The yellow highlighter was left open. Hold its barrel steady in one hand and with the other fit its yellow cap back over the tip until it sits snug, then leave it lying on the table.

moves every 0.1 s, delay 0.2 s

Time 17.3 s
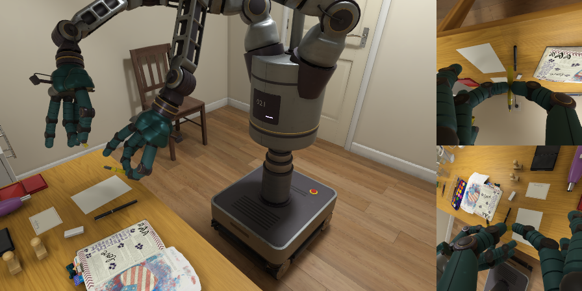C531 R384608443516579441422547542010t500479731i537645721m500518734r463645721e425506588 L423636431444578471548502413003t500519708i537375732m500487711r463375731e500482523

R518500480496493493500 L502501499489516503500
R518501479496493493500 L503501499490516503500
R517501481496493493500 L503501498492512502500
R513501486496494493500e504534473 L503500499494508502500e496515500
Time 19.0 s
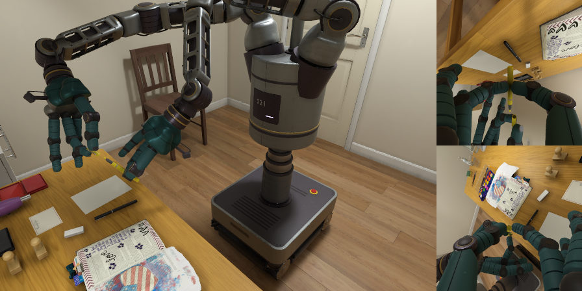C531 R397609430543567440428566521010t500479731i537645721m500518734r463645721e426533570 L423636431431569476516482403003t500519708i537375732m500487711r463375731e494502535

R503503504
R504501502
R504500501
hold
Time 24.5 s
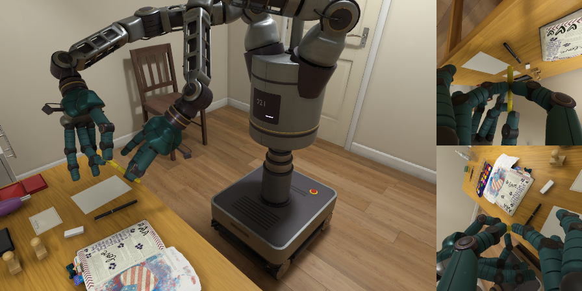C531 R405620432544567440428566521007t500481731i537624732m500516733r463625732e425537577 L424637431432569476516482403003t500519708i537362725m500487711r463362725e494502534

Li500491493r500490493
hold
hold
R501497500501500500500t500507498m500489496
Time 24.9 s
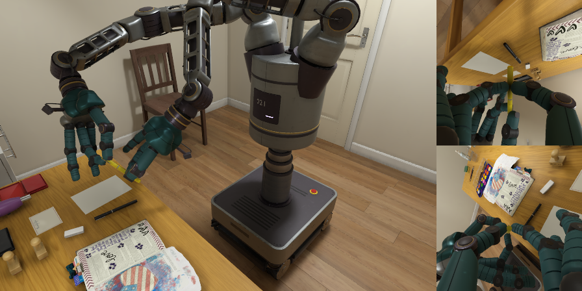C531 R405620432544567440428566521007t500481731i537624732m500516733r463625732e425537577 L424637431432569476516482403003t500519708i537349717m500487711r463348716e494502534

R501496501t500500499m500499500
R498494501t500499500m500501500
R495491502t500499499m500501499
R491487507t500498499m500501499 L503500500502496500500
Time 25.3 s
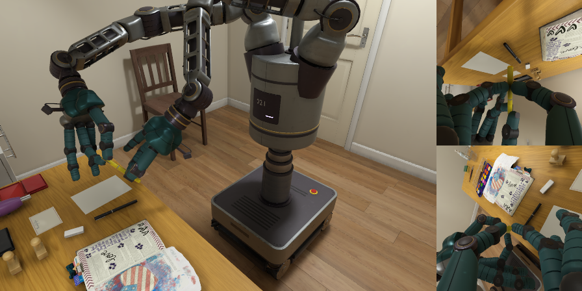C531 R405619432544567440428566521009t500480731i537624732m500517734r463625732e425537577 L424637431432569476516482403003t500519708i537346714m500487711r463345714e494502534

R490485513500500501500t500498500m500502500 L505501499505491500500
R491486519501502503500t500492501i500516492m500508501r500516491 L507501498508487499500
R495489524502505506500i500522488m500508501r500524486 L510503497510485498500
R498491527503508509500t500494501i500526484r500526484 L511504496510484498500
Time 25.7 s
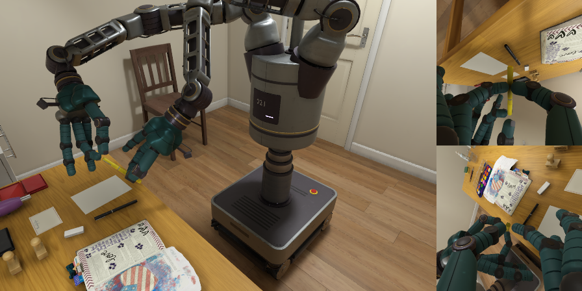C531 R400615435543567440427565521013t500478731i537624732m500519733r463625732e425535578 L425638431433570474522485404003t500519708i537346714m500487711r463345714e495500534

R501493529503509511500i500521485m500503500r500522485 L512504495510484498500
R503495529503509512500i500517487r500515489 L512504494510484498500e505481477
R504497529504509512500t500499500m500501500r500509493 L511504493510484498500e506481472
R505499529504509511500i500506495r500504496 L511505493511484498500e508479466
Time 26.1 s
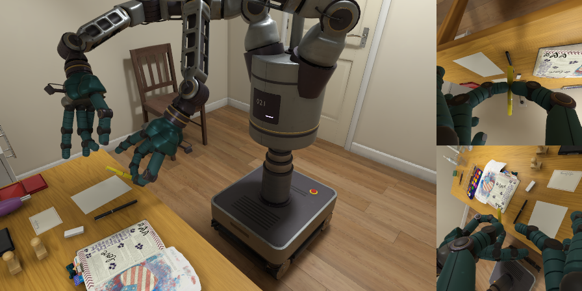C531 R398612445528574439423555531028t500471732i537653716m500527734r463654715e423522596 L429640429441575469544498410003t500519708i537346714m500487711r463345714e496492528

R506500528504509511500 L511504492511484498500
R506500524504510512500r500503497 L511504493511484498500
R506499519504509511500r500506495 L511504493511484498500
R505498513504507509500 L511505492511484498500
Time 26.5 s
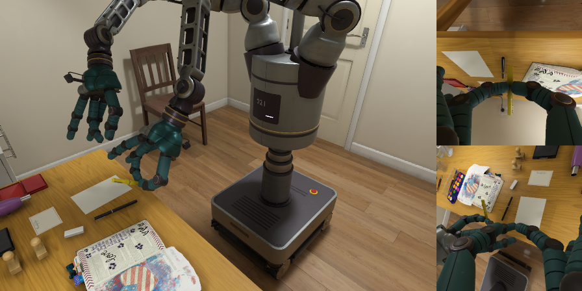C531 R398612457504580440420539545029t500470732i537663707m500527734r463660710e427498607 L434643426451580467565509425003t500519708i537346714m500487711r463345714e499484518

R503498509504505506500r500503497 L511506493511485498500
R502497504 L510506493511485498500
L510506493511485498500
L509506494511484499500
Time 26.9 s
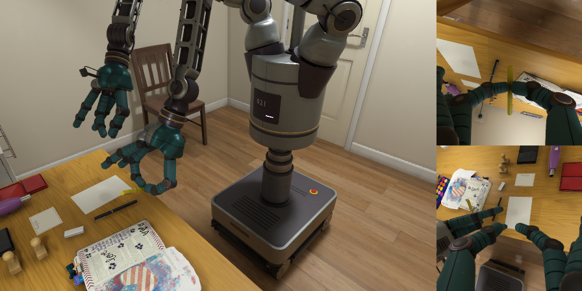C531 R399612463487580442421527555029t500470732i537664707m500527734r463665706e437472598 L438647423461586468582517445003t500519708i537346714m500487711r463345714e505476500

R502499500 L510507493512484499500
L510507493512485499500
L510507492511485499500
L510509495512485500500
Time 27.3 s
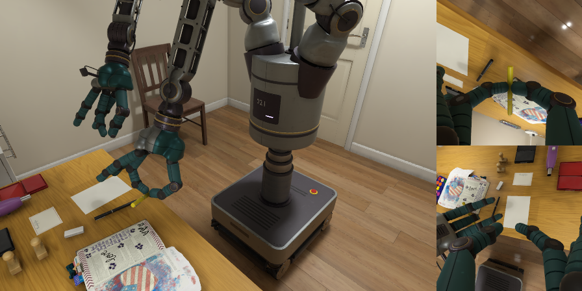C531 R399612464487582444421525556029t500470732i537664707m500527734r463664706e437471597 L442651420470591472593521470003t500519708i537346714m500487711r463345714e514474478

L508510495512485500500
L508511493511484500500
R502498499 L507512495511484500500
L506512496511484500500
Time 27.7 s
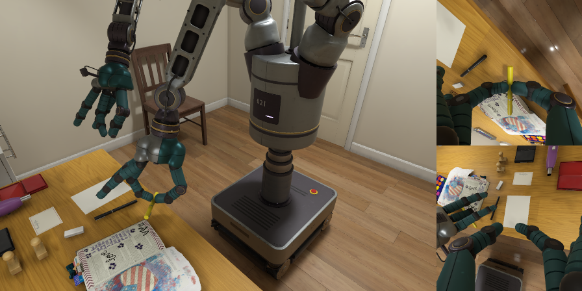C531 R399612464487582444421525556029t500470732i537664707m500527734r463664706e437471597 L445655417478595480597522497003t500519708i537346714m500487711r463345714e523479459

L505512496511485500500
L504511498509489500500
L503509499506492500500
L502505500
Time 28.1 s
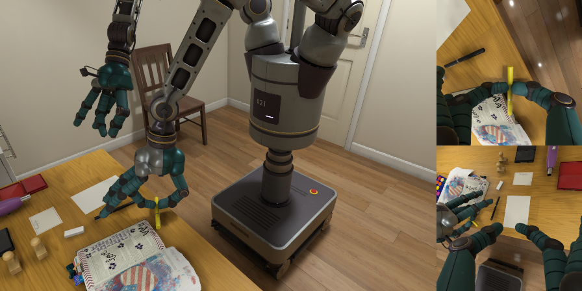C531 R399612464487582444421525556029t500470732i537664707m500527734r463664706e437471597 L447660416483598490595519524003t500519708i537346714m500487711r463345714e528487448

L502502500
L502500500
hold
hold
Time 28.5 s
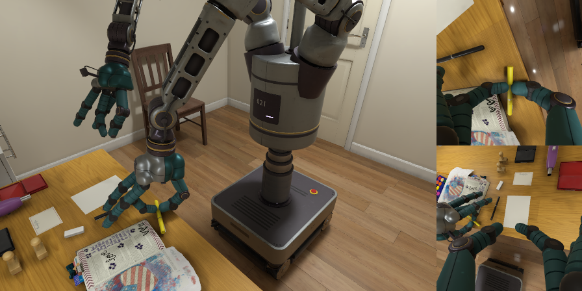C531 R399612464487582444421525556029t500470732i537664707m500527734r463664706e437471597 L448664415484599494593517532003t500519708i537346714m500487711r463345714e530491445

hold
hold
R501499500
hold
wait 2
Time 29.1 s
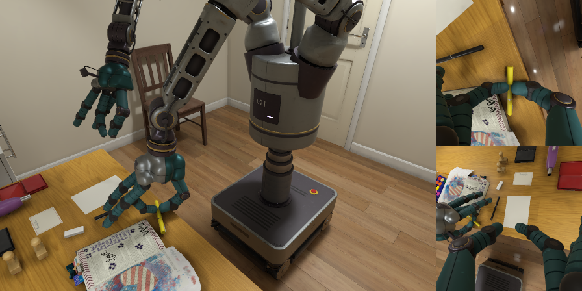C531 R399612464487582444421525556029t500470732i537664707m500527734r463664706e437471597 L448664415484598494593517532003t500519708i537346714m500487711r463345714e530491444

L501499500
L501501500
L501502500
L501503500
L501502500
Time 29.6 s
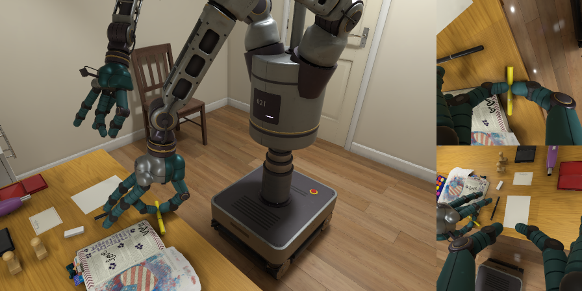C531 R399612464487582444421525556029t500470732i537664707m500527734r463664706e437472597 L448665415484599494593517532003t500519708i537346714m500487711r463345714e530491444

L502503500
L501498500
L502498500
hold
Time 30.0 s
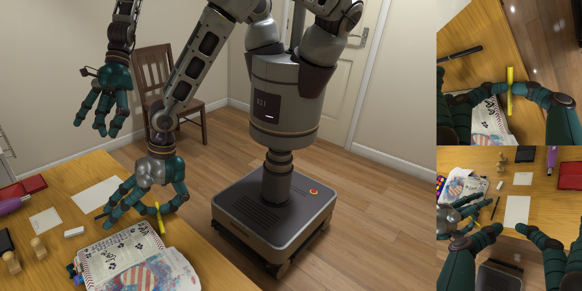C531 R399612464487582444421525556029t500470732i537664707m500527734r463664706e437472597 L448666415484598494593517532003t500518708i537346714m500487711r463345714e529493444

hold
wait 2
Lt500491494i500493494m500512493r500495496
Lt500497498i500498498m500504498r500498499
Lt500501500i500502501m500499500r500501501
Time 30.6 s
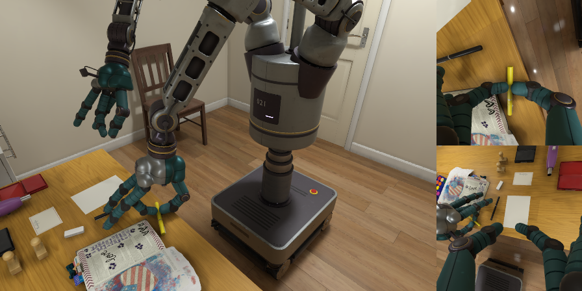C531 R399612464487582444421525556029t500470732i537664707m500527734r463664706e437472597 L448666415484598494593517532003t500518708i537346714m500487711r463345714e529492444

Lt500502500
L501498500t500503500i500502502m500498500
Lt500503500m500497500
Lt500506500i500498499m500493500r500499499
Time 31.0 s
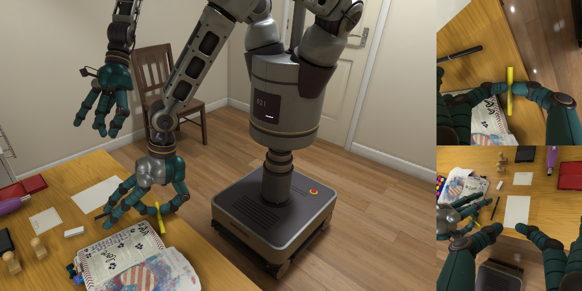C531 R399612464487582444421525556029t500470732i537664707m500527734r463664706e437472597 L448665415484598494593517532005t500519708i537346713m500486711r463345714e529492444

Lt500507500i500495496m500490500r500495496
Li500493495m500493500r500493494
Li500494495m500496500r500494495
Lt500502500i500496497r500496497
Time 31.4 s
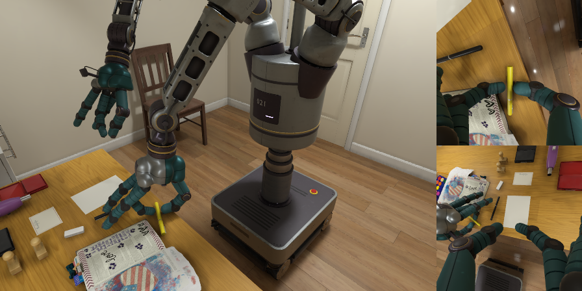C531 R399612464487582444421525556029t500470732i537664707m500527734r463664706e437472597 L448665415484598494593517532020t500526708i537342711m500477711r463342712e529492444

Li500497498r500497498
L501497500
L502493501
L502487501
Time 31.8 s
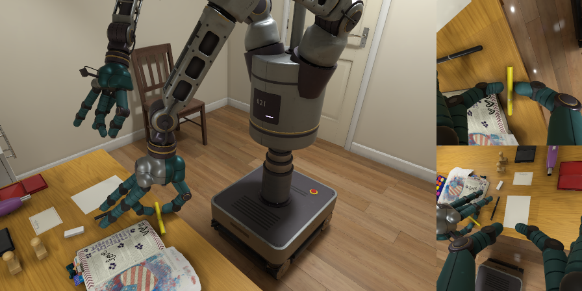C531 R399612464487582444421525556029t500470732i537664707m500527734r463664706e437472597 L448665415484598494593517532024t500528707i537335706m500475711r463336707e529492444

L504478502
L506471503t500499500
L510468506498500503500
L514468509496499506500
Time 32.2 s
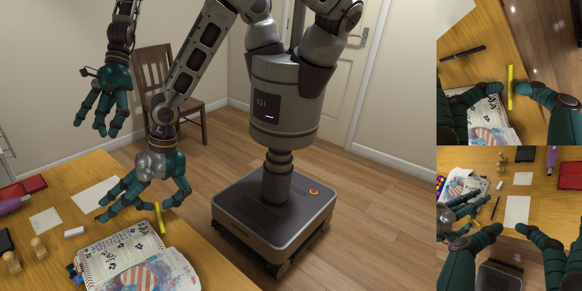C531 R399612464487582444421525556029t500470732i537664707m500527734r463664706e437472597 L449659416483598494593518532024t500528708i537336707m500475711r463337708e531488445

L517470512493499508500
L519473513492500509500
L521477515492500509500
L521480514492499509500
